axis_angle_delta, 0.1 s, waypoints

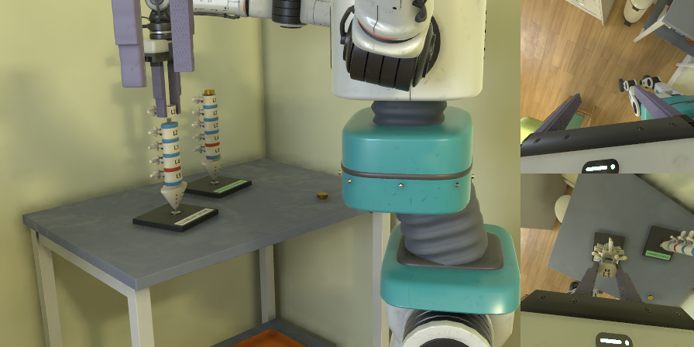R 617 -375 1031, 0 1 -100, -26 -97 -1, 41. L 293 369 1210, 0 0 -100, 0 -100 0, 128. Base. Camera -28 1084 1287, 27 -93 -26, -96 -27 -4

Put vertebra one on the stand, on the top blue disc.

right position: 0.0 0.0 -0.1; rotation: -0.79 -0.01 0.62 0.6; gripper: 3.2
left position: -0.1 0.0 0.0
base: 0.0 0.0 0.0
